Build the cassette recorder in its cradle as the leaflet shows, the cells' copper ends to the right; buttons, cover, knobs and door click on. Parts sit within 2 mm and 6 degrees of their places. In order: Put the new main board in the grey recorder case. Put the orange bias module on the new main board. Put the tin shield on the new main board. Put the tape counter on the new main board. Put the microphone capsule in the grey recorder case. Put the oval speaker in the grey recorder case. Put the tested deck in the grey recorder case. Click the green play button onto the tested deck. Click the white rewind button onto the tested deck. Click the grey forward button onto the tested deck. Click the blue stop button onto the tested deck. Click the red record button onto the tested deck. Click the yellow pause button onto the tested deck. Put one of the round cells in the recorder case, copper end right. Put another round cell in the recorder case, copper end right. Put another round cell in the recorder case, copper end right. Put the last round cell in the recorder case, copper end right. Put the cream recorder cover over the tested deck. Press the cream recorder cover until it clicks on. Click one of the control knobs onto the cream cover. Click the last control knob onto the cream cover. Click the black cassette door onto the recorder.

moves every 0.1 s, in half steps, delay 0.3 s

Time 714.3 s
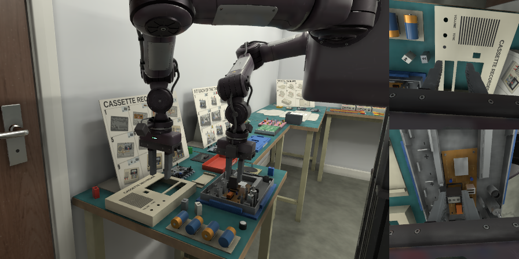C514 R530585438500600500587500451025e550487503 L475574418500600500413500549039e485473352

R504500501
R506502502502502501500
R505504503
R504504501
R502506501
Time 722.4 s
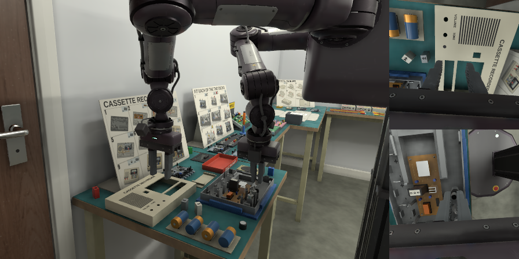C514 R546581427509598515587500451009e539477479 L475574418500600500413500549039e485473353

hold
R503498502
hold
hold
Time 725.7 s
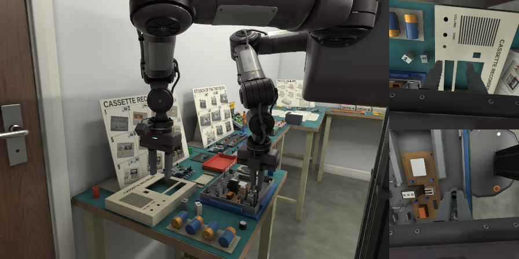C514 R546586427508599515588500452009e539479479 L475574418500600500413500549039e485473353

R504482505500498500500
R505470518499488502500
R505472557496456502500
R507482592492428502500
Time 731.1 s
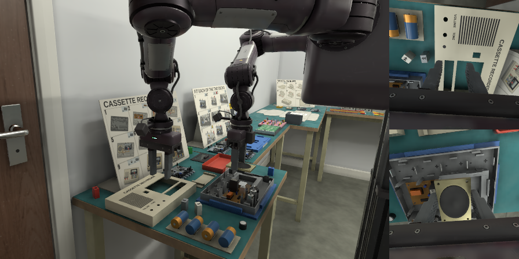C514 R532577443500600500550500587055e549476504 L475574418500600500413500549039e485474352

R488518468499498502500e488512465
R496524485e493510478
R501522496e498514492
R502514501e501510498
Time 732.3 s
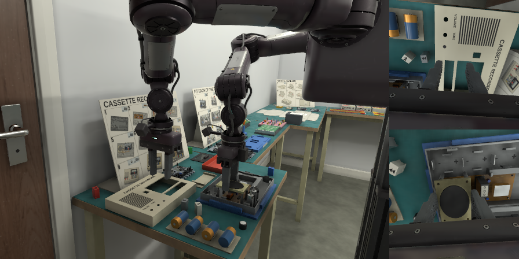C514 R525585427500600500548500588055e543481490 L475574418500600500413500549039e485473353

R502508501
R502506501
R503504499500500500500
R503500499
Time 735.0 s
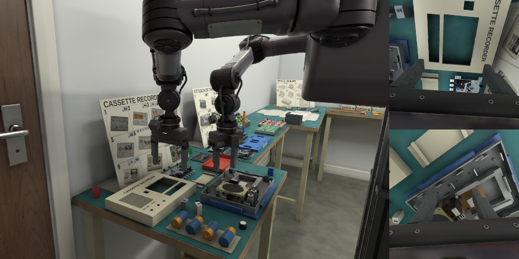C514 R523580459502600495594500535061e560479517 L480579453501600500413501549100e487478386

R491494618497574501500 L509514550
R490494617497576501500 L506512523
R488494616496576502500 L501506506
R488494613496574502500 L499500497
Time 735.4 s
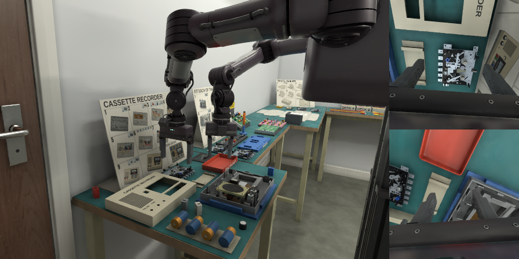C514 R521579485498600492598500479061e577479530 L483582471501600499413501549100e495482404

R485494616498574503500e539498514
R477492615498574503500e522498508
R464492611498570503500e496504499
R450496594501552503500
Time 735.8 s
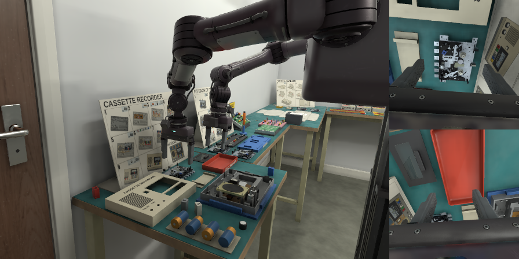C514 R519578508492599491575500434061e590479535 L483583472500600500413500549100e496483405

R437496571502524501500
R435496548
R441496532
R453498519
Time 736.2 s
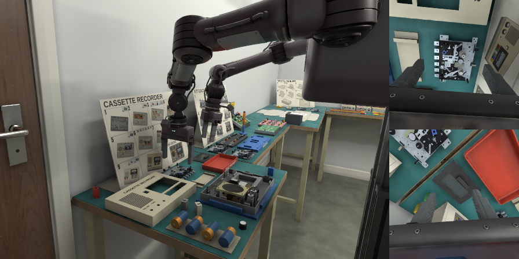C514 R510577531487599494538500408061e585480534 L483583472500600500413500549100e496483405

R467502506
R481504499
hold
R499498497
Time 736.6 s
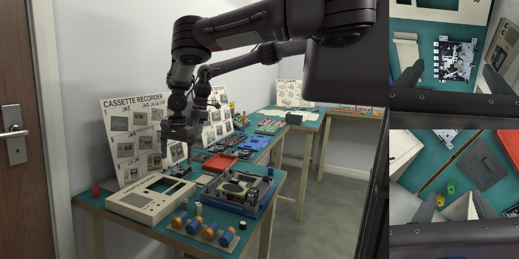C514 R497577538488599494538500408061e574481528 L483583472500600500413500549100e496483405

hold
hold
hold
hold
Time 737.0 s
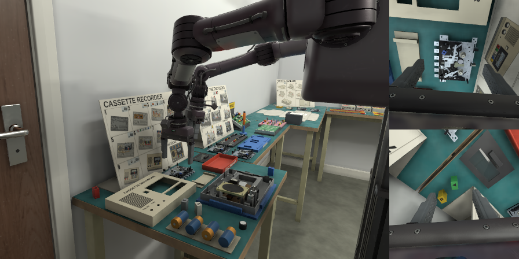C514 R495578538487599495538500408061e572481527 L483583472500600500413500549100e496483405

R502498494 L500500493
hold
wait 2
L502524497
L502550497
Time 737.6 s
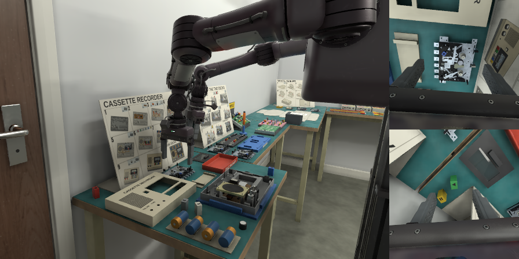C514 R495578538487599495538500408061e572481527 L483583471500600500413500549100e496483405

R502498497 L503554495
L501544496
L502532497
L502522497
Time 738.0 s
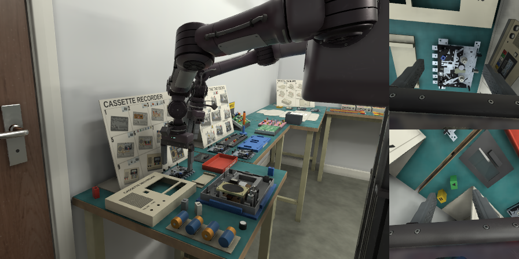C514 R495578538487599495538500408061e572481527 L483591471500600500413500549100e499488407

hold
L501502496
hold
hold
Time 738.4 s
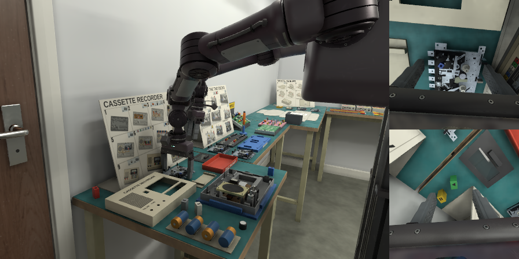C514 R495578538487599495538500408061e573481527 L483597472500600500413500549100e501491408

L502496497502500501460
L502496497502500501460
L501498496500500500460
L502498497500500500460
L502498497500500500460
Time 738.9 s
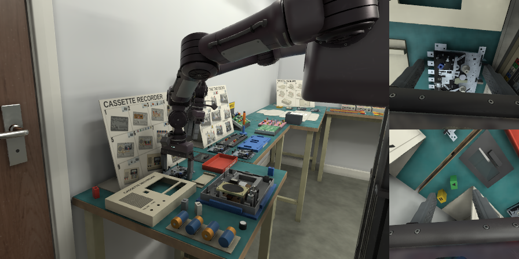C514 R495578538487599495538500408061e572481527 L483597472500600500413500549100e500491408

L502498497500500500490
L502496497500500500490
L503478495500500500490
L510456492
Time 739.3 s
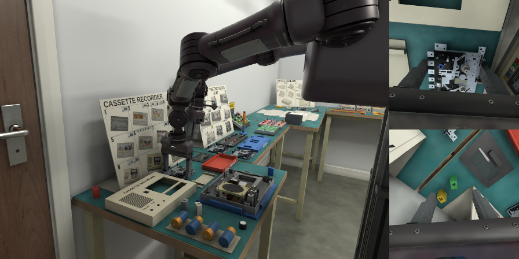C514 R495578537487599495538500408061e572481527 L483597472500600500413500549087e500491408

L538442480
L570438466e465464456
L598452453e471476458
L614470447e481492465
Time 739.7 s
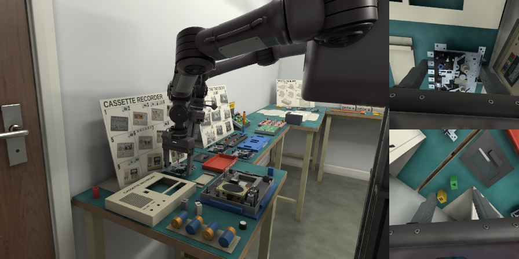C514 R495578538487599495538500408061e573481527 L488588469499600500413499549087e496487403

L621482445e488504472
L621486445e496512485
L620488449e501496503
L615490450e504490515
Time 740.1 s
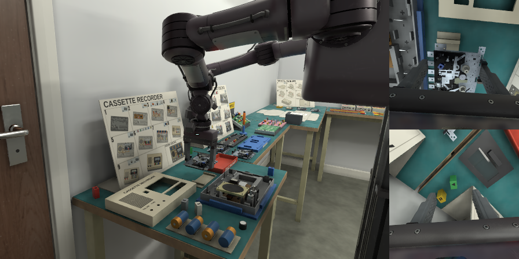C514 R495578537487599495538500408061e573481527 L510582460499600501413499549087e491484394

L597498455e509502518
L575506465
L549516475
L526524487
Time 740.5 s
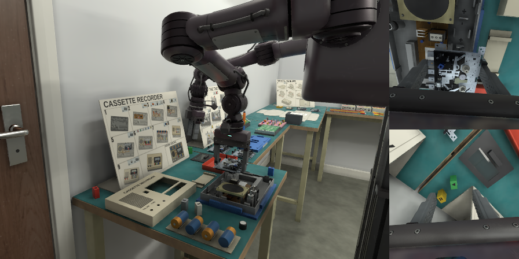C514 R495578537487599495538500408061e572481527 L534580450499600501413499549087e491484396

L512524494
L503518495
L502510497
hold
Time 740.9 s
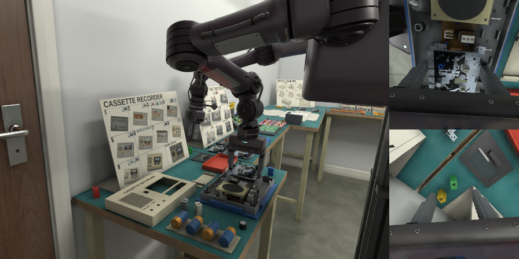C514 R495578537487599495538500408061e572481527 L541585446500600500413500549087e493488398

hold
hold
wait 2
L500498500
hold
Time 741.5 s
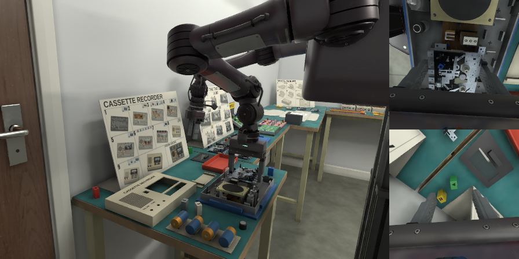C514 R495578537487599495538500408061e572481527 L541586446500600500413500549087e494489398

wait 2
R499522494500498500468 L499500497
R496548495500496500500 L499504497
R496552495 L499508497
R496542495 L501510498
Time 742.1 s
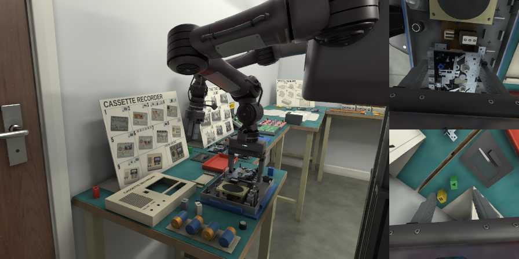C514 R495580537487599495539500408061e571482526 L541586447500600500413500549087e494489398

R498532496 L501510498
R501522496 L501508498
L501504498
R502500497
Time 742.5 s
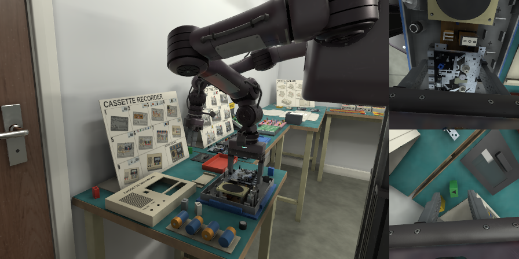C514 R494589537488599494540500408031e567488521 L541589447500600500413500549087e494490398

hold
hold
R502498497500500500471 L501500498500500500514
L501500498500500500507
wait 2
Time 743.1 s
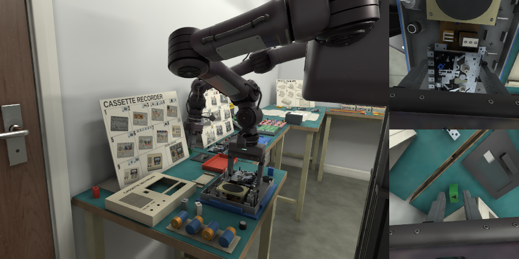C514 R494592537488599494540500408029e567489521 L541589447500600500413500549087e494490398

hold
hold
hold
hold
R502494497 L501496496
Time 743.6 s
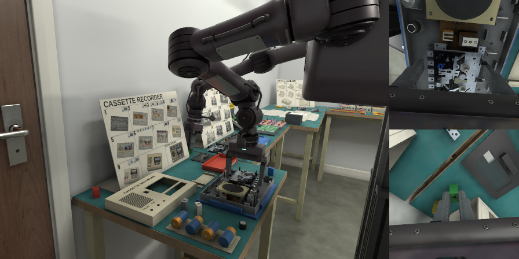C514 R494592537488599494540500408014e567489521 L541590447500600500413500549094e494490398

R502482497 L501480496
R502468497 L497460493
R504458498 L481450478499510502500e482452488
R507454497e508474513 L461450458498524503500e477426477
R513460495e516474516 L436464434494536505500e472430449
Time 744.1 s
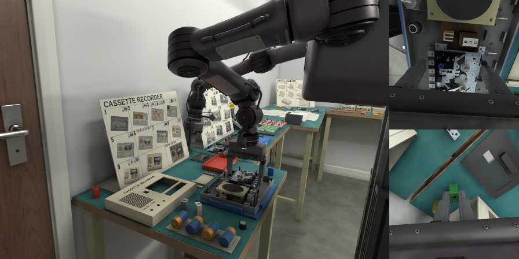C514 R494589537487599494540500408014e568487522 L540587446500600500413500549094e493488398

R525468493 L420482416491544506500e468448427
R539478483 L413492408493550507500e470466406
R553484473 L413492408493550507500
R567488459 L418492414494546508500
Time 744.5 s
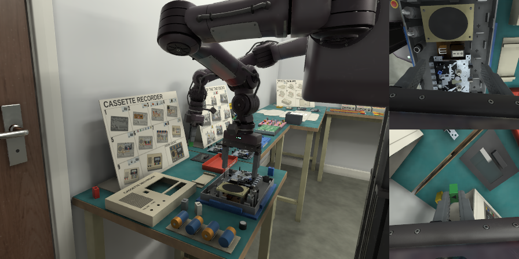C514 R496581537487599495540500408014e573482527 L530578436497600497425499566094e487474387

R573486451499494502500 L427494426495542507500
R565488445500466500500 L448502445497530505500
R550490445500436500500 L469508467497518505500
R537494446498416499500e503482502 L484508484498508503500
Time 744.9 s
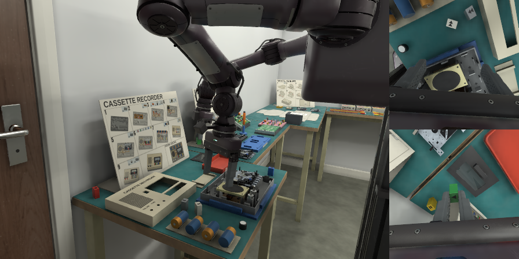C514 R508578530487599495540500409014e588480534 L511577417490599495453499588094e484468366

R534496448498410499500e488480499
R532496447500408500500
R531496444500406500500
R529494444500406500500
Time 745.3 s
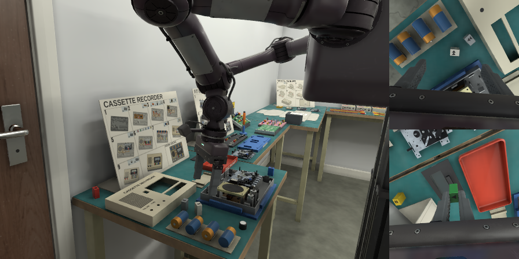C514 R518576519491599489580500439014e591476536 L505578411487599495464500593094e484467361

R527496446500408500500
R525498447500408500500e463480487
R525498447500406500500e460482484
R525496447500406500500e460486484
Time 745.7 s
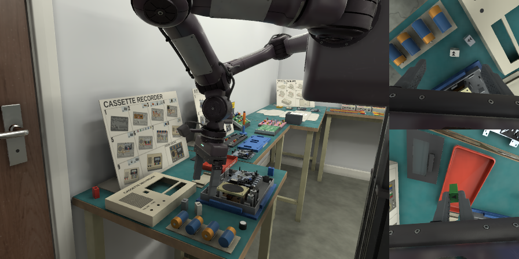C514 R525575505502599486599500515014e588474535 L505578411487599495464500593094e484467361

R525496447500408500500e459488482
R524496448500408500500e458484480
R524496448500408500500e455482477
R524498448500408500500e455484474
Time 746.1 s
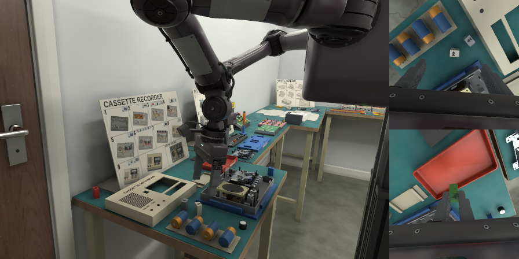C514 R530575495510599490571500570014e580470532 L505578411487599495464500593094e484468361

R522498450500406500500e454482471
R522498450500406500500
R522498447500408500500
R521496449500408500500
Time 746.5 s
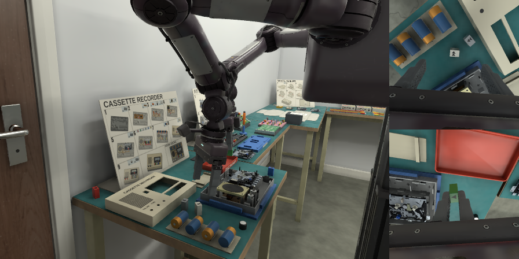C514 R535575483514599500500500600014e570466526 L505578411487599495464500593094e484467361

R521496449500408500500
R519498448500408500500
R519498448499408502500e460482453
R519498448499406502500
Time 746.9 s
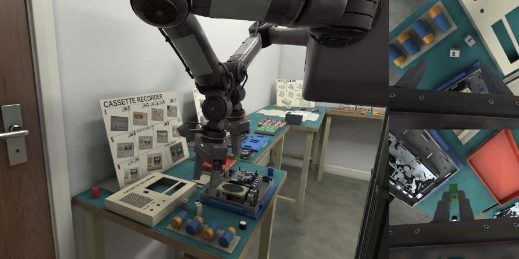C514 R539574473511599508441500581014e561463518 L505578411487599495464500593094e484468361

R519496448500406500500
R519496448500408500500
R519498445500408500500
R520500446500408500500
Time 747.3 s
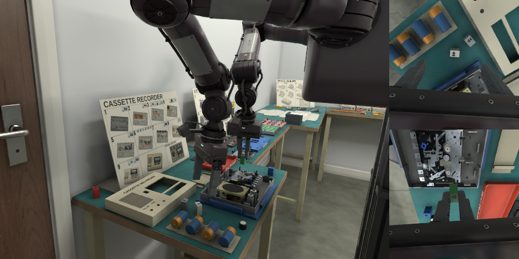C514 R543574462503599514403499522014e552459507 L505578410487599495464500593094e484468361

R520502446500408500500
R519506448498408499500
R517510451500414500500
R513516463500438500500
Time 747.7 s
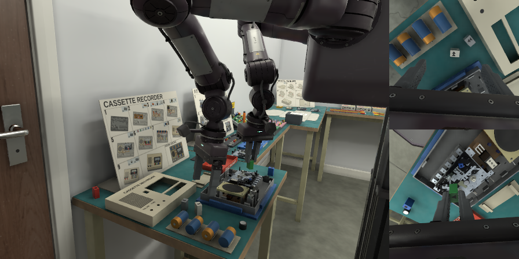C514 R547574448492599512416500446014e545458496 L505578410487599495464500593094e484468361

R510522478500466500500 L502498501
R506524492500486500500
R503518499
R502510501
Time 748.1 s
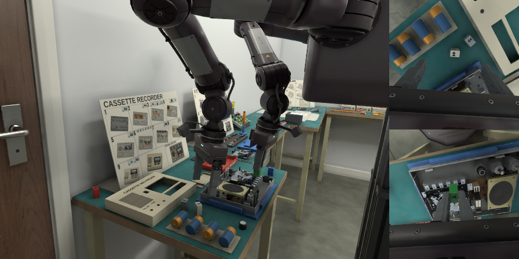C514 R550578440488599508450500413014e542459487 L505578410487599495464500593094e484468361

hold
hold
hold
hold
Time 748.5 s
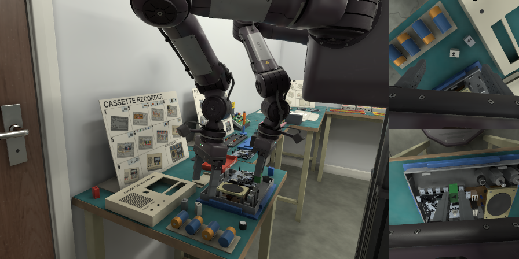C514 R550581440488599507452500412014e541461486 L505578411487599495464500593094e484468361

R503498502
R504498505 L503498502
L505498503
hold
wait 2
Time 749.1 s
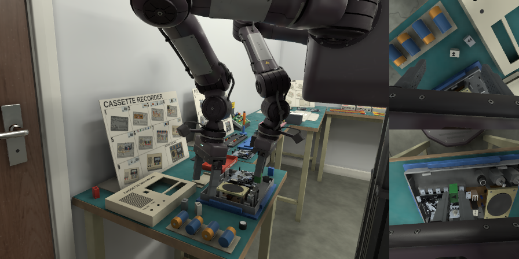C514 R550580440488599507452500413014e542461487 L505578411487599495464500593094e484468362

R503502499499500502500
R502506501498500503500
R502508501498500503500
R503508499
R502506501
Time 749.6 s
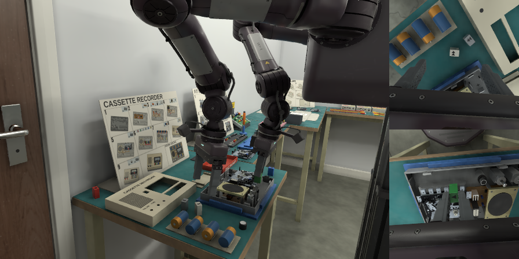C514 R550581440487599507452500413014e542462487 L505578411487599495464500593094e484468362

R502504501
R502502501
hold
hold
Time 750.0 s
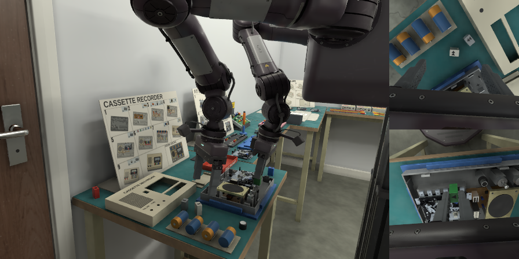C514 R550583440486599506452499413014e542463487 L505578411487599495464500593094e484468362

R502504501 L498524499500500500460
R502508501 L494550498502500501460e498542492
R502510501 L494554498500500500460e500550490
R502510501 L495544497e501534498
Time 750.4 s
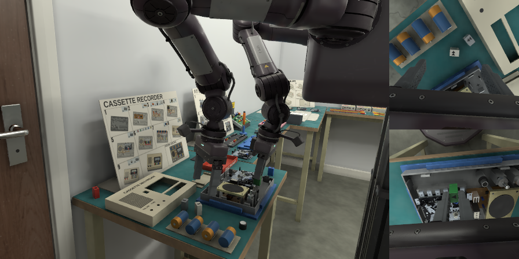C514 R550583440486599506452498413014e541463487 L505580411487599495464500593094e484469362

R502506501 L497532498500500500460
R502502501 L499522502502500501461
R502500501 L502510501
hold
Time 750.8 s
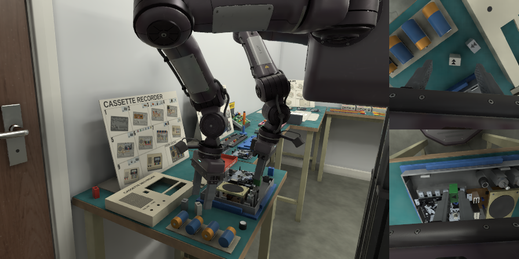C514 R550583440486599506452499413014e541463487 L503590410487599495464500593058e484477361

hold
hold
hold
hold
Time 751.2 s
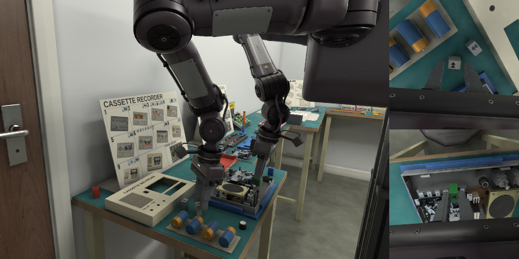C514 R550583440486599506452499413014e541463487 L503592410487599496464500593034e484478361

R502500501500500500515 L502498501500500500466
R502500501500500500511
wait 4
R504490501
R503474502499502502500
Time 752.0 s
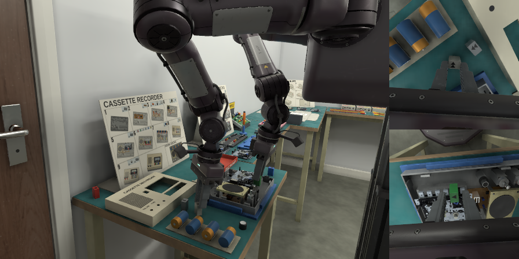C514 R549583440486599506451499413025e541463487 L503591410487599496464500593019e484478361

R508468510500524500500
R517476524499558497500
R523486530498582499500
R523492533498592499500 L502500501
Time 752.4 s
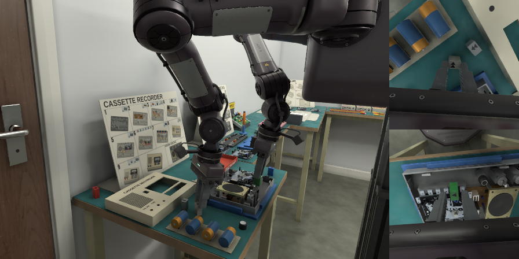C514 R550580441486599506449498414025e542460489 L503591410487599496464499593019e484478361

R525494534497592498500
R525496534498592499500e521508544
R526496533498592499500 L503494499
R524496531497590501500 L503486499
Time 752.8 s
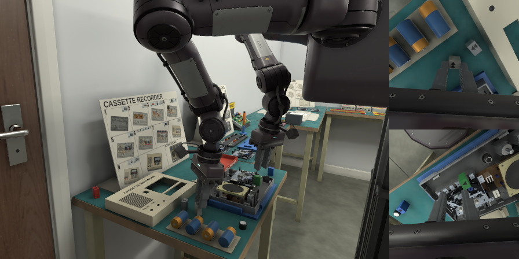C514 R554577448495599511405498468025e546463498 L503591410487599496464500593019e484478361

R524496531497590501500 L502480501
R524496531497590501500 L503476502
R523496530499592502500 L509470504499496502500
R523496530499592502500 L516460511499490502500
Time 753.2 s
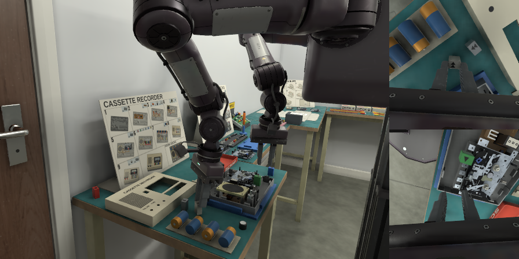C514 R559576455502599510404499527025e552465509 L503590410487599496464499593019e484476360

R523498530498592503500e559504555 L529452518500486500500
R523498530498590503500e565506554 L539450524498482499500
R520496531498590503500 L549456534498478499500
R522496532501592503500e586528555 L563464543500476500500e504484583
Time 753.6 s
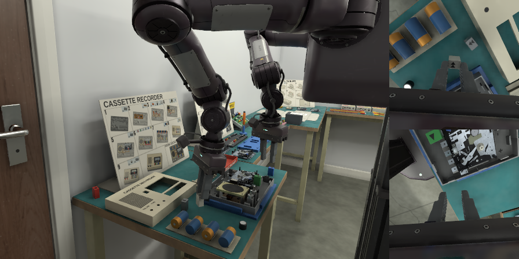C514 R564575462507600505452499588025e564467521 L506581412487599495458499591019e484473362

R522496532501590503500e586524547 L572472550500472500500e511474604
R520496531501590503500 L581480556500470500500e525470615
R518496530501592503500e586516530 L586486559500468500500e533474618
R518496530502592501500e589522525 L588486559500466500500e547480615
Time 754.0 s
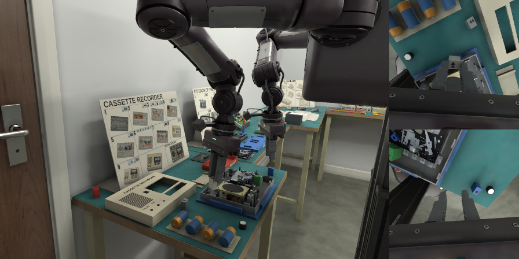C514 R568575468506600500511499599025e582471533 L517573420488599493444500583019e485469379

R520496531503590502500e584512519 L591486562500466500500e554482605
R520498531503590502500e579504513 L593490562501466498500e557496593
R518496530503590502500e570498507 L582500554501470498500e549516573
R518496530504590501500 L562518540501476498500e538528551
